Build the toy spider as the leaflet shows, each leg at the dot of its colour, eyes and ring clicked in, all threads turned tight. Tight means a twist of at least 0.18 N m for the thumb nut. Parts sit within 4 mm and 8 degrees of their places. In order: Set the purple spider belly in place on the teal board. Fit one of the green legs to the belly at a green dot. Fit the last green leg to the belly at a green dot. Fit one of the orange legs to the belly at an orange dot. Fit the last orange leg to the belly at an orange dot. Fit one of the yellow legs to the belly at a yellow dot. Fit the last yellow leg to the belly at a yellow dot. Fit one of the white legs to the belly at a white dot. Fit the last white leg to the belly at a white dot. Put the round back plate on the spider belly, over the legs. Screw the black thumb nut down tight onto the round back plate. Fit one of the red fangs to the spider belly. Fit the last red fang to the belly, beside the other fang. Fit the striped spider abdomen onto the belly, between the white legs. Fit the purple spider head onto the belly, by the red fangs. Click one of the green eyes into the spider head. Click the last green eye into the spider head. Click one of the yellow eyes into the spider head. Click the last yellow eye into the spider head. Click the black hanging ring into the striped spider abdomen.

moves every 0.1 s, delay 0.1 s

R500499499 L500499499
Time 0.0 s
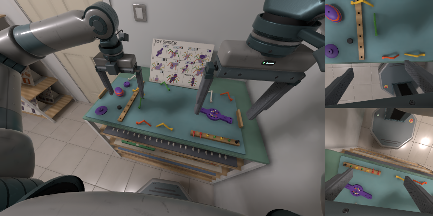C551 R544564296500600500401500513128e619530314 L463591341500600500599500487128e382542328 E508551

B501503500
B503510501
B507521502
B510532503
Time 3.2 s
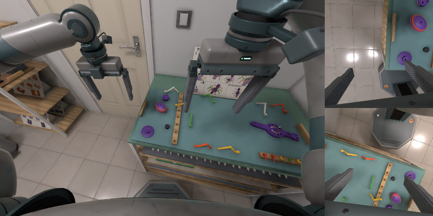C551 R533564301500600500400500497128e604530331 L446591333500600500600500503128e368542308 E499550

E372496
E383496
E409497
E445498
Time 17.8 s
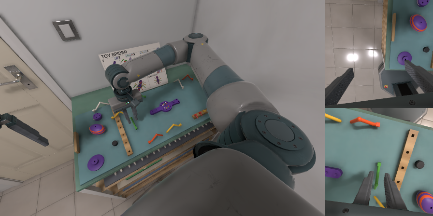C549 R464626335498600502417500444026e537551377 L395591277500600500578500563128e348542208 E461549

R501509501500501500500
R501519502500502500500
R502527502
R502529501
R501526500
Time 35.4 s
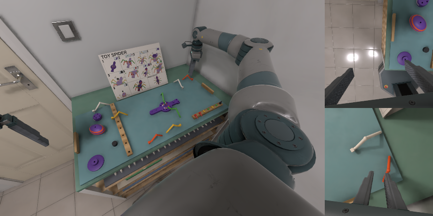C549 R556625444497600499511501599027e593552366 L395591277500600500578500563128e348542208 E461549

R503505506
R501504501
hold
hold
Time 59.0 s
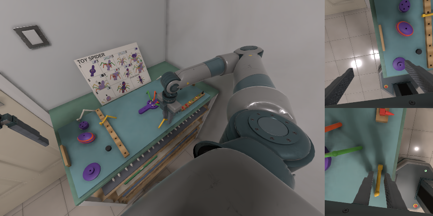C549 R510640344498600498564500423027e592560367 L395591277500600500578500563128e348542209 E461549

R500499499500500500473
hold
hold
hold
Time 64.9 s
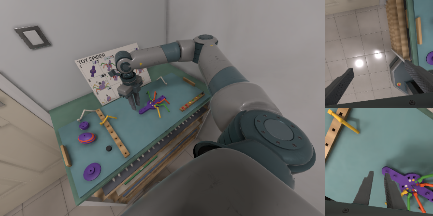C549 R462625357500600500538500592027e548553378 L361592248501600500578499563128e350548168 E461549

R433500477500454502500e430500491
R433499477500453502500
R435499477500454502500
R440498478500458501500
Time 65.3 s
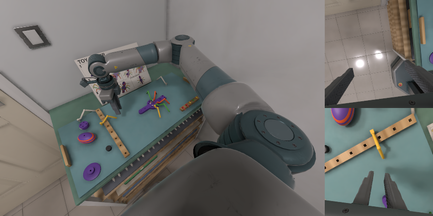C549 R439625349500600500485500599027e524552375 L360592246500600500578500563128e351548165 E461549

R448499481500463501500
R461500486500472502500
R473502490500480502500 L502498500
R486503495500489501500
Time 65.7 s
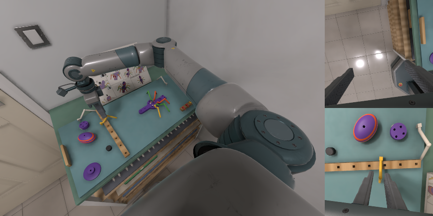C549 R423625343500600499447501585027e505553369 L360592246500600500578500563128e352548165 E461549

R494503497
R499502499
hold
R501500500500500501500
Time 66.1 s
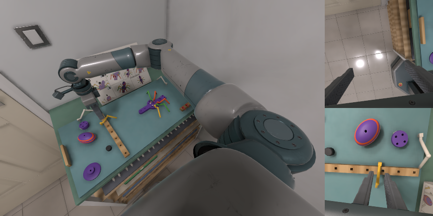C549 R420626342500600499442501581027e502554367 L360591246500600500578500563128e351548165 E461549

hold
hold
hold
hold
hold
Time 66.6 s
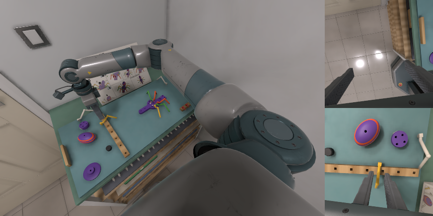C549 R420626342499600499442500581027e502554368 L360591246500600500578500563128e351548165 E461549

R503499501 L503498500
hold
hold
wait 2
R502508500
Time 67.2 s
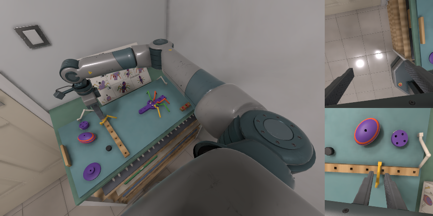C549 R420626342499600499442500581027e502554368 L360591246500600500578500563128e351548165 E461549

R503517500
R503525500
R502527500500500501500
R502524500
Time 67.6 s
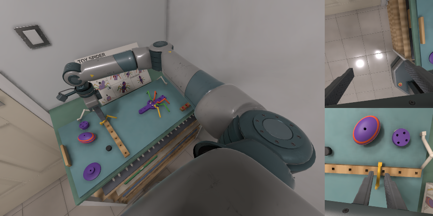C549 R420631342499600499442500581027e502557368 L360591246500600500578500563128e351548165 E461549

R502520500
R502514500
R501509500
hold
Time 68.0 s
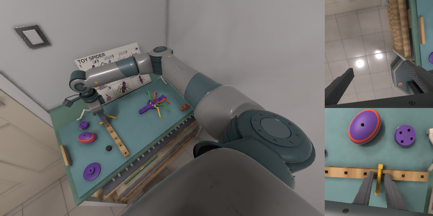C549 R421638342498600499442500581027e503561368 L360591246500600500578500563128e351548165 E461549

hold
hold
R501499499500500500473
hold
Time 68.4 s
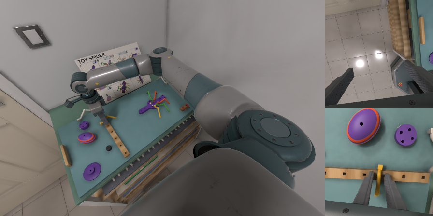C549 R420639342498600499442500581027e503562368 L360591246500600500578500563128e351548165 E461549

hold
R502499500
hold
hold
R501489500
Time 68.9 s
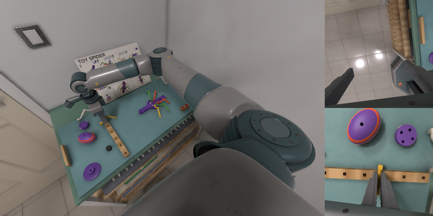C549 R421639342498600499442500581008e503562368 L360591246500600500578500563128e351548165 E461549

R502478500500499500500
R504462502500497500500
R509454506500492500500
R520457515500481500500
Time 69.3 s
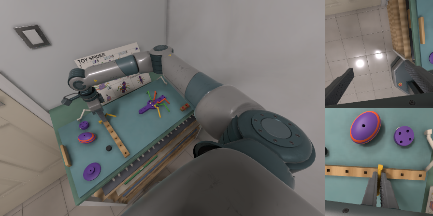C549 R421634342498600499441500580008e503559368 L360591246500600500578500563128e351548165 E461549

R531466524500468500500
R544481533500456499500
R552491539500448499500e549493515
R557497543500444499500 Le500497500
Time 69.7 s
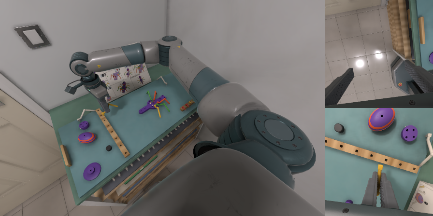C549 R429622349498600499419499558008e513552372 L360591246500600500578500563128e351548165 E461549

R558498544501442499500
R558498545501441499500 L501498499
R559500544501440499500
R558500545501441500500
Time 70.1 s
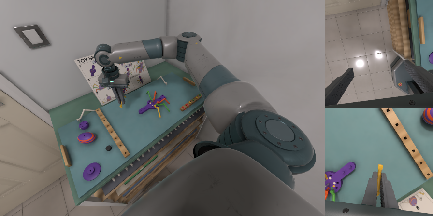C549 R447621364500600499400499497008e532550376 L360591246500600500578500563128e351547165 E461549

R557501544501442500500
R552506540501447500500
R545515534501454500500
R534526525501465500500
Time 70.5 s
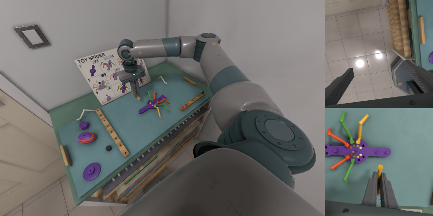C549 R466622379500600499424499435008e551552377 L360591246500600500578500563128e351547165 E461549

R524534517501475500500
R514532510501486500500
R507525504500493500500
R502513501
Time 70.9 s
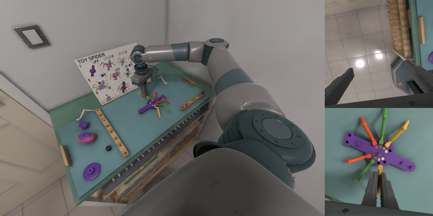C549 R475631386500600500449500414008e560557377 L360591246500600500578500563128e351547165 E461549

hold
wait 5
R500499499
hold
hold
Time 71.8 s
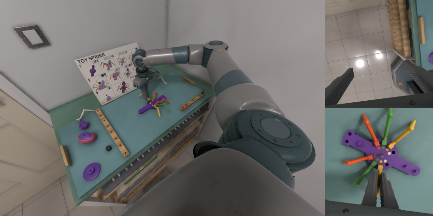C549 R475635386500600500451500413008e560558377 L360591246500600500578500563128e351547165 E461549

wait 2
R500502500501500500500
R500504500
R500506500
R500506500e497501500
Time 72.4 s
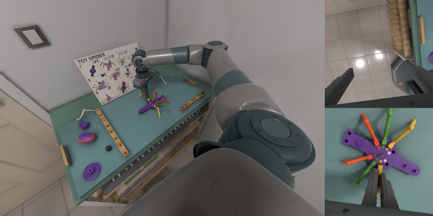C549 R475636386500600500451500413008e560559377 L360591246500600500578500563128e351547165 E461549

R501507499e498501500 Le499503503
R501507499
R501507499
R501504500
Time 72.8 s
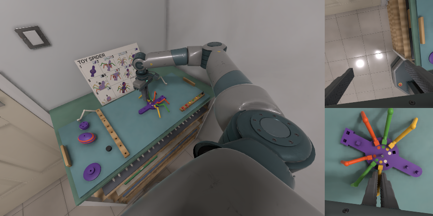C549 R475639386500600501451500413008e559560377 L360592246500600500578500563128e351548165 E461549

hold
hold
R501501499500500500510
R501501499500500500508
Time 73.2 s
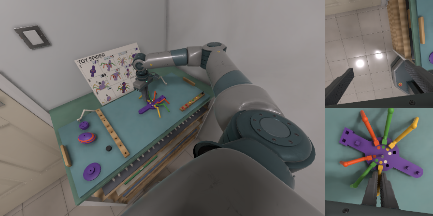C549 R475639386500600500451500413008e559560377 L360591246500600500578500563128e351548165 E461549

hold
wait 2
R501499500
hold
hold
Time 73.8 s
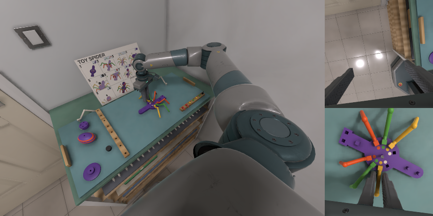C549 R475640386500600500451500413016e559560377 L360591246500600500578500563128e351548165 E461549

hold
R501489499
R501478499
R500465499
R497460498500502500500
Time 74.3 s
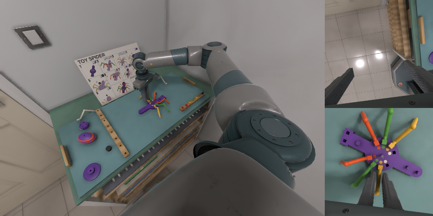C549 R475637386500600500451500413016e559559377 L360591246500600500578500563128e351548165 E461549

R489466495500506500500
R477477490500513500511
R462488484500521500500
R449495479501528501500e450497502
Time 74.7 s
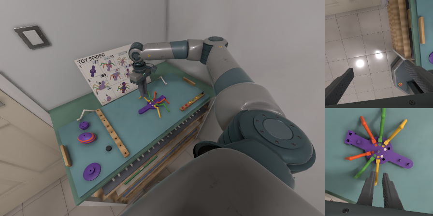C549 R472626385500600501446500416027e557554377 L360591246500600500578500563128e351548165 E461549

R440498476501533501500e440498500
R436499474501536501500e435498497
R435499473501537501500
R435498473501537501500
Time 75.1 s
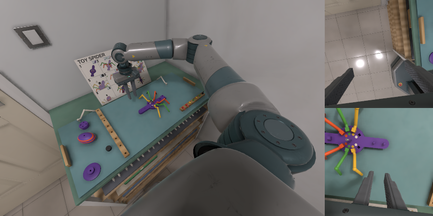C549 R453625378500600501420501440027e539553377 L360591246500600500578500563128e351548165 E461549

R435499473501537501500
R435499473502537501500
R435499473502538501500
R435499473502537501500
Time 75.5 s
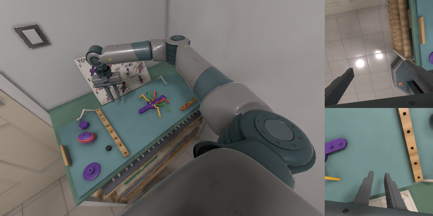C549 R431624369501600502402501479027e516553373 L360591246500600500578500563128e351547165 E461549

R435499473502537501500
R436499473502537501500
R436499474502537501500
R438499474502536501500
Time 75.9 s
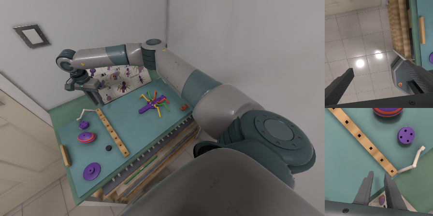C549 R409624360502600504402501522027e493553363 L360591246500600500578500563128e351547165 E461549

R445499477502532501500
R454499480501527501500
R467500486501520501500
R479500491501513501500
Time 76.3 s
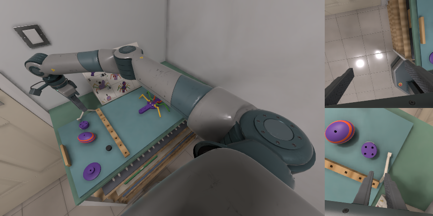C549 R390624352504600504418501557027e473553348 L360591246500600500578500563128e352547165 E461549

R490500496501507501500
hold
hold
R501499500
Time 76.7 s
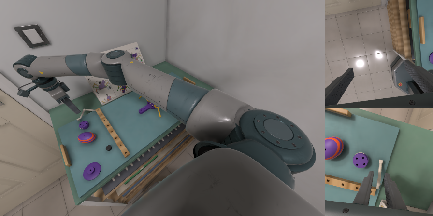C549 R384625350505600504425501567027e467554341 L360591246500600500578500563128e352547166 E461549

hold
hold
R501509500499498502500
R501519501498497502500
R501528501498497502500
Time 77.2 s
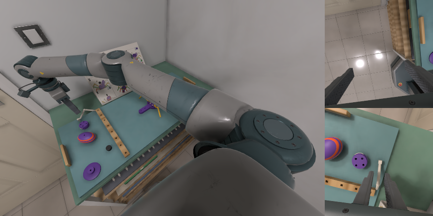C549 R384626350503600504425500566027e467554341 L360591246500600500578500563128e352547165 E461549

R501531501499498502500
R501528500
R502522500500499501500
R502515500
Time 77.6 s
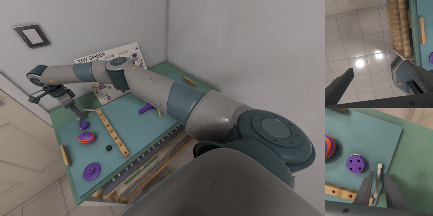C549 R384636350502600502423500564027e468560342 L360591246500600500578500563128e351547165 E461549

R502509500
hold
hold
hold
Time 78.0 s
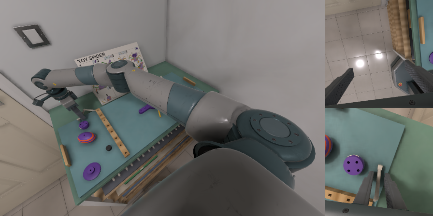C549 R384640350501600502423500564027e468563341 L360591246500600500578500563128e351547165 E461549

R502499499500500500473
hold
hold
hold
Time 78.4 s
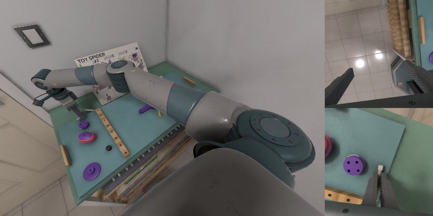C549 R384640350502600502423500564008e468563341 L360591246500600500578500563128e351547165 E461549

hold
hold
hold
hold
R503499500
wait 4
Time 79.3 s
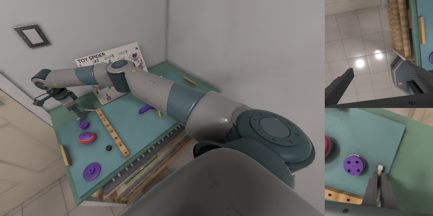C549 R384640350501600502423500563008e468563342 L360591246500600500578500563128e352547165 E461549

R502489499
R503478500
R505462500500503500500
R511453501500507500500
R523454502500515500500
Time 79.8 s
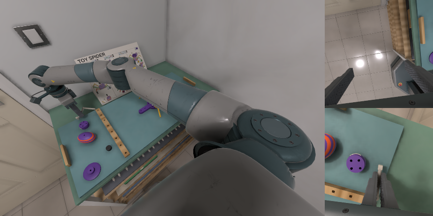C549 R384634350501600502423500564008e469560343 L360591246500600500578500563128e352547165 E461549

R537464505499525500500
R552479508499537500500
R562489510499545500500
R569496510499550500500
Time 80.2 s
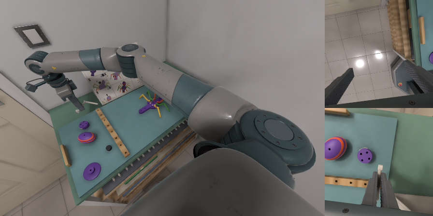C549 R394622352501600502441499581008e479552353 L360591246500600500578500563128e352547165 E461549

R571499510498552500500
R572500510498552500500
R572500510499552500500
R572500510499552500500
